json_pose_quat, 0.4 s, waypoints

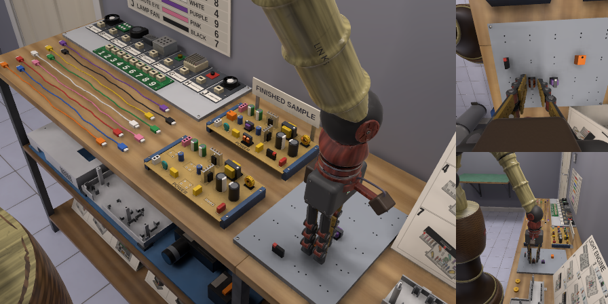R 540 -297 27, 0 0 -100, 99 -11 0, 26. Camera 45 -475 668, 60 46 -65, 62 -78 1
{"arm": {"position": [0.540, -0.297, 0.027], "rotation": [0.003, -0.744, -0.669, 0.000], "gripper": 0.026}}

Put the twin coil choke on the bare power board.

{"arm": {"position": [0.540, -0.297, 0.025], "rotation": [0.002, -0.744, -0.669, 0.000], "gripper": 0.000}}
